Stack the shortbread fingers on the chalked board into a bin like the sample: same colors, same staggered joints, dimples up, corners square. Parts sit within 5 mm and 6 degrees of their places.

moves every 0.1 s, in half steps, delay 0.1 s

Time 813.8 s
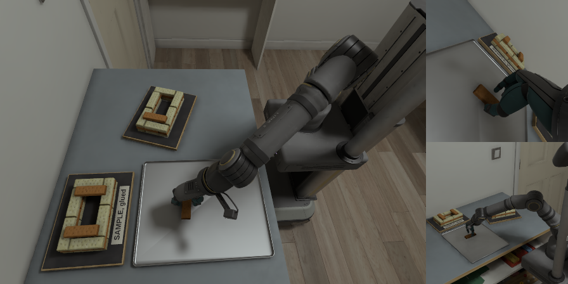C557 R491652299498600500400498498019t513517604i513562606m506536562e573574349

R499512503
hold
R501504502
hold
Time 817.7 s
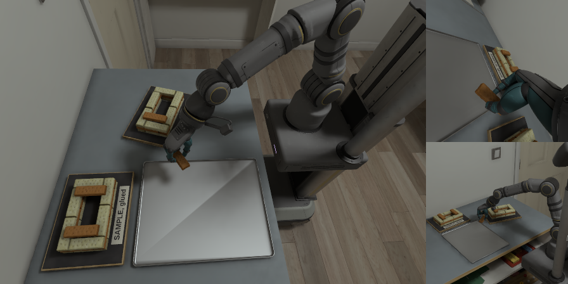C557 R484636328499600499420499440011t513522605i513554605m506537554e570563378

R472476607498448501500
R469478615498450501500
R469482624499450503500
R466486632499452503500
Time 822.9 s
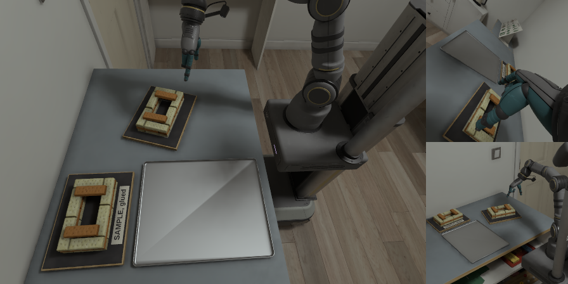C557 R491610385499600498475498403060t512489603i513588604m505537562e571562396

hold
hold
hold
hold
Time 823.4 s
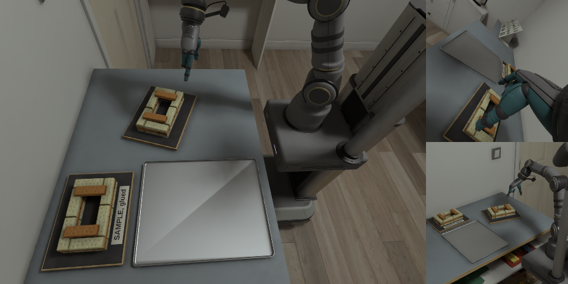C557 R491610385500600498475498403060t512489603i513588604m505537562e571562396

hold
hold
hold
hold
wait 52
done
